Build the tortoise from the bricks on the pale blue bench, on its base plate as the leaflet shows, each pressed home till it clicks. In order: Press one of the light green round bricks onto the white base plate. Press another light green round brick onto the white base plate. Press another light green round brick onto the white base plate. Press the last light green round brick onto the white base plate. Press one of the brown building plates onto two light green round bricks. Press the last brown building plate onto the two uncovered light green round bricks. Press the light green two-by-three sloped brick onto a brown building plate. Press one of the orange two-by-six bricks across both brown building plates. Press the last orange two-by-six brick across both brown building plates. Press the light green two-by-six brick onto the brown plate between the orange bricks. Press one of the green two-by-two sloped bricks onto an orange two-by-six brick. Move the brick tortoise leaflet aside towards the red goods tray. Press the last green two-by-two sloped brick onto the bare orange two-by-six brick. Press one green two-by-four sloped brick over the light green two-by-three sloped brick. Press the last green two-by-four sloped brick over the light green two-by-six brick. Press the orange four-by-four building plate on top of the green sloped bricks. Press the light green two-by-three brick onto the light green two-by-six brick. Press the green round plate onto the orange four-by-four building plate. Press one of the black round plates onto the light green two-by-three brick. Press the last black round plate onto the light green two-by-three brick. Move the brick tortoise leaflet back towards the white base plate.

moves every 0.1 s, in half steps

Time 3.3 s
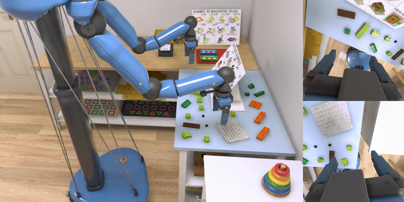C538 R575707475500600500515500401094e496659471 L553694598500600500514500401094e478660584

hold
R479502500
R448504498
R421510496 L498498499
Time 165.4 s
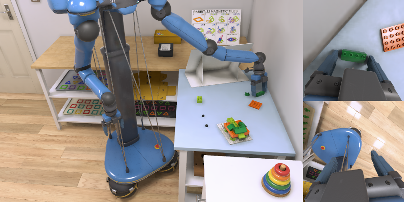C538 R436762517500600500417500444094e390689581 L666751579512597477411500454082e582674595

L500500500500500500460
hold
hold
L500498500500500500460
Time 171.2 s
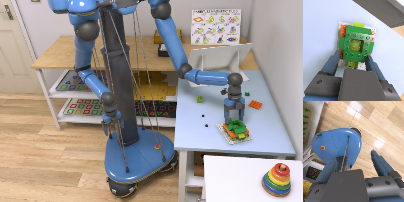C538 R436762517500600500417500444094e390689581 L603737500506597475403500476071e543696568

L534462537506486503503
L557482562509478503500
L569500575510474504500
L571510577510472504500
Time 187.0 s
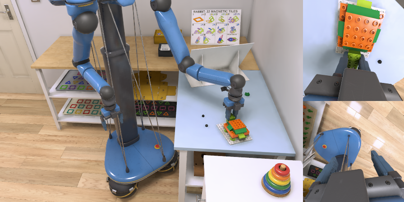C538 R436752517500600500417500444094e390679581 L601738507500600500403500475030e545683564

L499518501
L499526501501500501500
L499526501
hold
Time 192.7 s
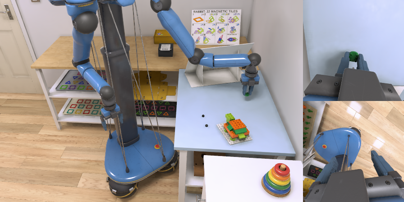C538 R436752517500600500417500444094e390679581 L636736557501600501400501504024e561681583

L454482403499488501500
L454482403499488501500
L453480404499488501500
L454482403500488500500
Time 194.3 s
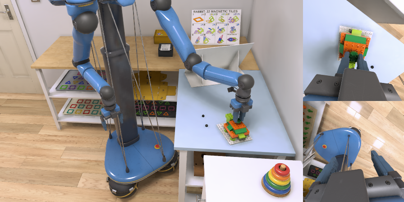C538 R436752517500600500417500444094e390679581 L605728491500600500403500476024e552673551

L500500500
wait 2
L500508500500498500500
L500518497
L500516497
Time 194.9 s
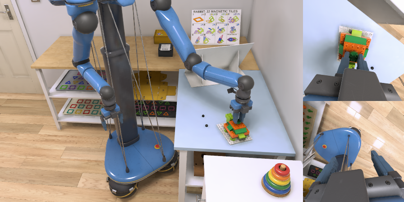C538 R436752517500600500417500444094e390679581 L605730491500600500403500475024e552673551

L500512500
L500518500501500501500
L499526501
L499524501
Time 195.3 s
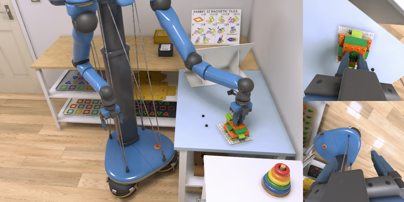C538 R436752517500600500417500444094e390679581 L605732491500600500403500475024e553672550

hold
hold
L500512503
L500502503500500500510
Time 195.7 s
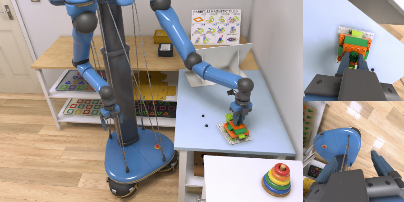C538 R436752517500600500417500444094e390679581 L605732491500600500403500475024e552672551

L499500501500500500508
L499500501
hold
hold
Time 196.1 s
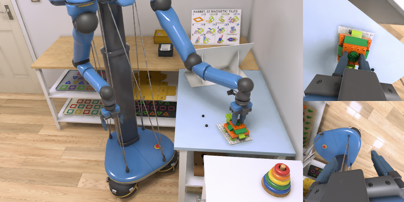C538 R436752517500600500417500444094e390679581 L605732491500600500403500475032e552673551

hold
L499498501
L493482507
L481466518500502500500
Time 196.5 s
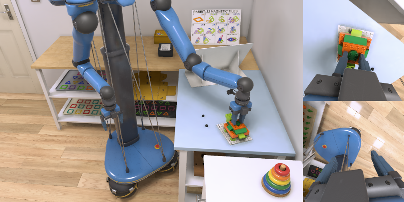C538 R436752517500600500417500444094e390679581 L604731492500600500403500475032e551674552

L459468535500504500500
L439480550500504500494
L428494556500506500500
L425504554500506500500
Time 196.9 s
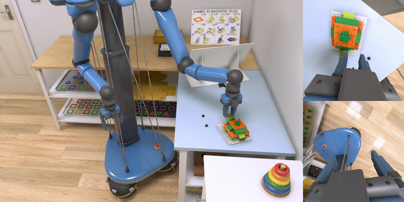C538 R436752517500600500417500444094e390679581 L592726501501600500402501478032e542684561

L425522545501506501500
L426538535501506501500
L433548522
L442552512500504500500
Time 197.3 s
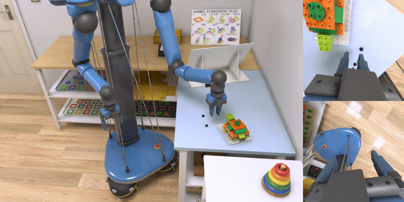C538 R436752517500600500417500444094e390679581 L578732509501600500402501482026e530691572

L455548504
L469538501
L483522501
hold
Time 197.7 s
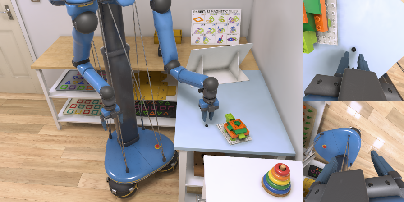C538 R436752517500600500417500444094e390679581 L569741510501600500401501483026e525693576

hold
hold
hold
L501526499
L503550497
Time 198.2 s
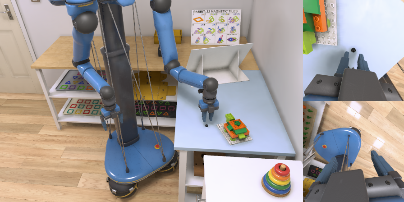C538 R436752517500600500417500444094e390679581 L569744510501600500401501483026e525693576

L501546499
L501526499
L500514500
L499508501
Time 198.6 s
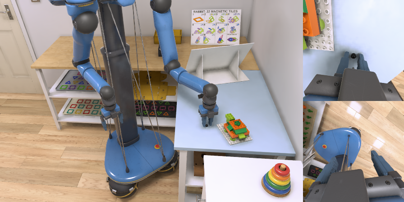C538 R436752517500600500417500444094e390679581 L570751509500600500401500483026e525693576

L500504500
hold
hold
L500500500500502500474
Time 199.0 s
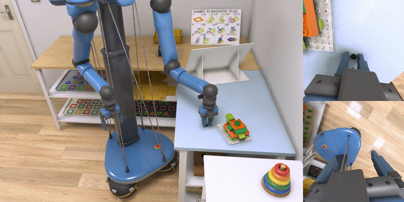C538 R436752517500600500417500444094e390679581 L570751509500600500401500483026e525693576

hold
hold
hold
hold
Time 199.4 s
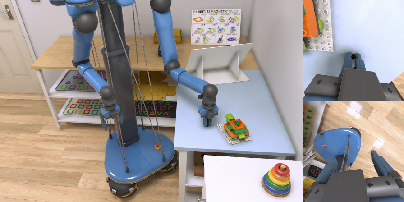C538 R436752517500600500417500444094e390679581 L570751509501600500401501484009e525693576

hold
L500496500
L501472501
L508446500500498500500
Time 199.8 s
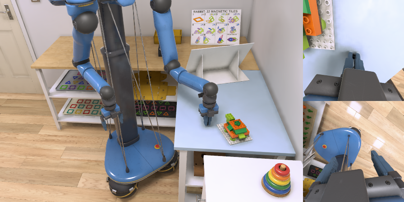C538 R436752517500600500417500444094e390679581 L570747510501600500401501484008e525693576

L531434499500496500500
L555432497500494500500
L572436496501494501500
L581442496501494501500
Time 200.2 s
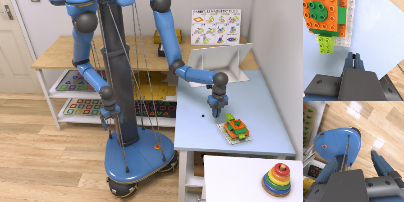C538 R436752517500600500417500444094e390679581 L583733509500600500402500480008e532690571

L581448496500492500500
L575456496499492499500
L554478498
L534500499500498500500
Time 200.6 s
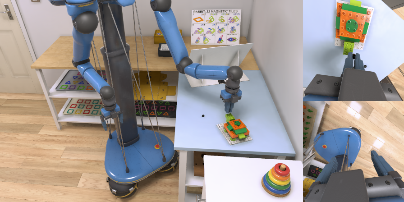C538 R436752517500600500417500444094e390679581 L596726508500600500403500476008e542685565

L517506499
L507504501
L503502500
hold
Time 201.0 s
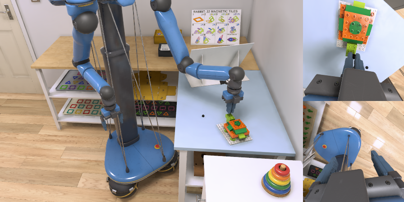C538 R436752517500600500417500444094e390679581 L598727508500600500403500475008e544684564

hold
hold
L499512499
L499524499
L500524500
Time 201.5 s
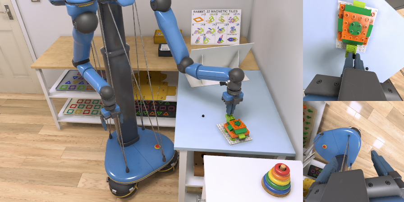C538 R436752517500600500417500444094e390679581 L598729508500600500403500475008e543684564

L500518500
L500512500
L500510500
L500514500
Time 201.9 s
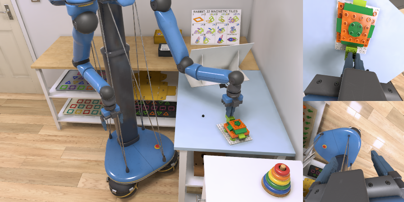C538 R436752517500600500417500444094e390679581 L598733508500600500403500475008e543684565

L500518500
hold
L499518501501500501500
hold
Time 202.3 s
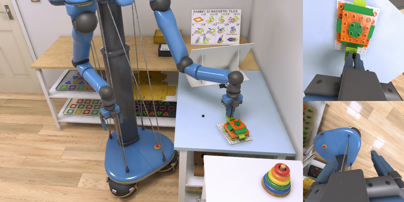C538 R436752517500600500417500444094e390679581 L598733508501600500403501475008e543684564

hold
L499506501
L500496503
L501484501
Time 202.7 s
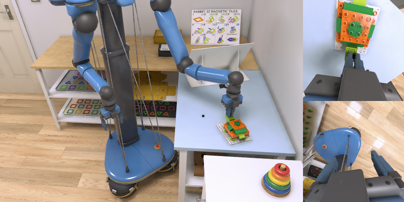C538 R436752517500600500417500444094e390679581 L598733508500600500403500475008e543685565

L500476500
L499472499
L500474500
L500484500
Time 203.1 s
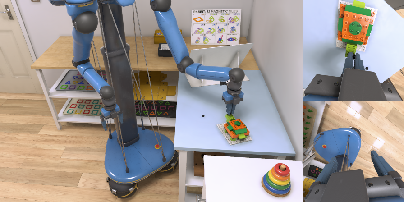C538 R436752517500600500417500444094e390679581 L598728508500600500403500475008e544684564

hold
hold
hold
hold
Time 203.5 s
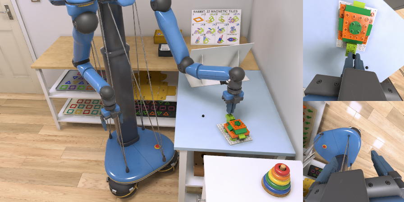C538 R436752517500600500417500444094e390679581 L598727508500600500403500475008e544684564

L501512499
L501524499499500499500
L501524499
L501518499
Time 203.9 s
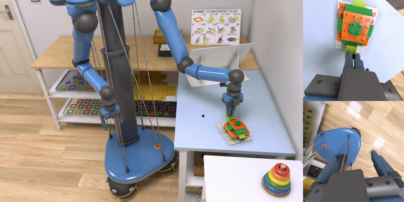C538 R436752517500600500417500444094e390679581 L599731507500600500403500475008e543684564

L500512500
L499510501
L499514501
L499518501501500501500
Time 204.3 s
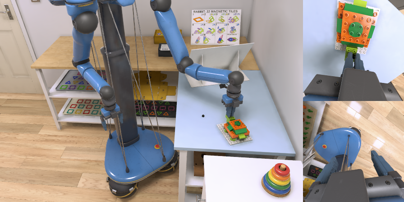C538 R436752517500600500417500444094e390679581 L599733507501600499403500475008e543684564

L499520501
hold
hold
L499506501
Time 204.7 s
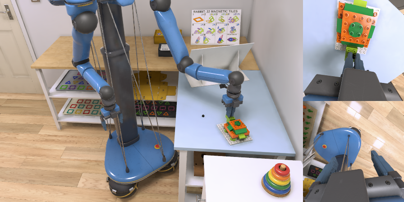C538 R436752517500600500417500444094e390679581 L599733507500600500403500475008e544684564

L499494501500500500500
L500484500
L500476500
L499476501
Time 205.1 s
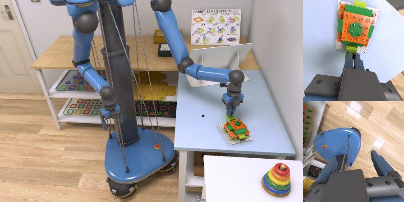C538 R437752517500600500417500444094e390679581 L599730507500600500403500475008e543684564

L499476501
hold
L501496499
hold
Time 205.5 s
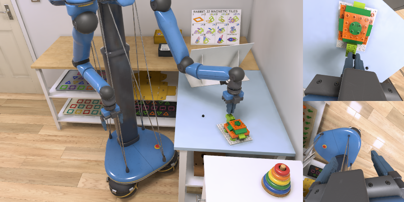C538 R436752517500600500417500444094e390679581 L599727507500600500403500475008e544684564

hold
hold
L500512503
L500524503
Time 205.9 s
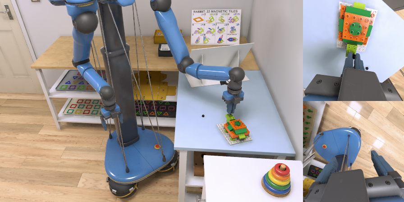C538 R436752517500600500417500444094e390679581 L599728507500600500403500475008e544684564

L500524500
L501518499
L500512500
L499510501
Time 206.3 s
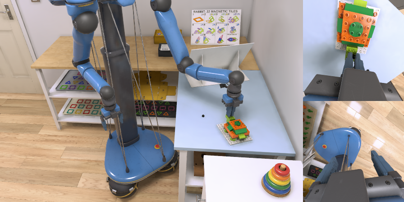C538 R436752517500600500417500444094e390679581 L599732508500600500403500475008e543684564

L500512500
L499518501
L499520501
hold
